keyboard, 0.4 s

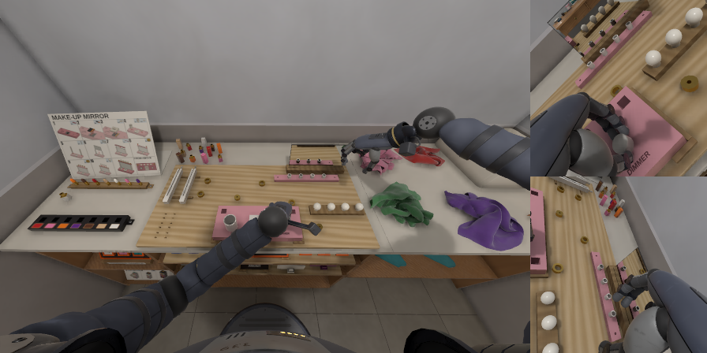R 306 420 429, 0 100 0, -77 0 64, 54, tips 15 13 124, 23 82 126, 6 81 125, -10 41 66, -21 39 59. L 68 587 299, 4 100 -2, -26 -1 -96, 19, tips 15 -30 124, 24 -63 125, 6 -65 125, -10 -43 56, -22 -42 51. Base. Head 0 48. Camera 1455, 0 74 67, 100 0 0

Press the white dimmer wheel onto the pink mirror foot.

R> x1 L> thumb 0 9 2 index 1 -4 1 middle 0 -6 2
